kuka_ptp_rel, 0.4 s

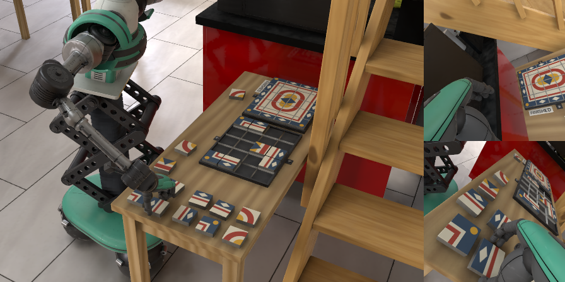R joints 67 102 -90 84 142 -68 -112, 304 -541 23, 0 -1 -100, 31 95 -1, 60, tips 15 9 125, 24 84 125, 6 84 126, -10 40 66, -21 39 60. L joints 85 61 -33 114 72 -107 39, 478 275 382, 0 0 -100, -100 0 0, 96, tips 15 12 123, 21 -106 124, 4 -106 125, -13 -107 122, -28 -104 102. Torso joints 211. Camera 625 -1619 1081, -12 79 -60, 99 15 1

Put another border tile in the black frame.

R: PTP_REL {A1 -0.06, A2 -0.11, A3 -0.10, A4 -0.09, A5 0.08, A6 0.11, A7 -0.12}
R: GRIP(37.4)
R: SET_thumb({thumb_x 0.6, thumb_y 16.2, thumb_z -1.9})
R: SET_index({index_x -0.9, index_y -8.4, index_z -0.4})
R: SET_middle({middle_x 0.0, middle_y -8.3, middle_z -1.9})
R: SET_ring({ring_x 0.0, ring_y 0.1, ring_z -1.1})
R: SET_little({little_x -0.3, little_y 0.0, little_z -1.7})
